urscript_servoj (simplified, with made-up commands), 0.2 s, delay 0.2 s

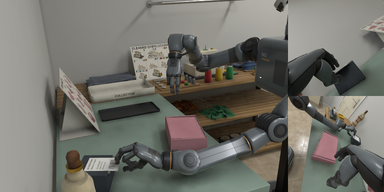R joints 45 53 -23 118 80 -95 -3, 528 -147 200, -8 -17 -98, 47 86 -18, 70, tips 16 3 124, 28 90 124, 6 90 125, -13 40 66. L joints 42 12 4 37 -34 22 44, 845 240 79, 82 -21 -53, -51 14 -85, 24, tips 17 -26 124, 25 -67 125, 6 -66 125, -13 -40 67. Torso joints 547. Base. Camera 887 987 581, -16 -93 -33, -98 19 -5
right: servoj([0.7926, 0.9169, -0.3930, 2.0509, 1.4008, -1.6537, -0.0458])
right: rq_move(68)
right: set_thumb([0.016, 0.003, 0.124])
right: set_index([0.028, 0.090, 0.124])
right: set_middle([0.006, 0.090, 0.125])
right: set_ring([-0.013, 0.040, 0.066])
left: servoj([0.7384, 0.2064, 0.0657, 0.6476, -0.5977, 0.3868, 0.7657])
left: rq_move(191)
left: set_thumb([0.017, -0.026, 0.124])
left: set_index([0.025, -0.067, 0.125])
left: set_middle([0.006, -0.066, 0.125])
left: set_ring([-0.013, -0.040, 0.067])
set_torso([0.547])
set_base([0.000, 0.000, 0.0000])

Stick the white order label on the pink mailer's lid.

right: servoj([0.7929, 0.9166, -0.3932, 2.0501, 1.4010, -1.6537, -0.0460])
right: set_thumb([0.017, 0.003, 0.124])
right: set_index([0.027, 0.091, 0.125])
left: servoj([0.8559, 0.1915, 0.1078, 0.4672, -0.5394, 0.4281, 0.6695])
left: rq_move(226)
left: set_thumb([0.017, -0.032, 0.124])
left: set_index([0.025, -0.059, 0.125])
left: set_middle([0.006, -0.058, 0.125])
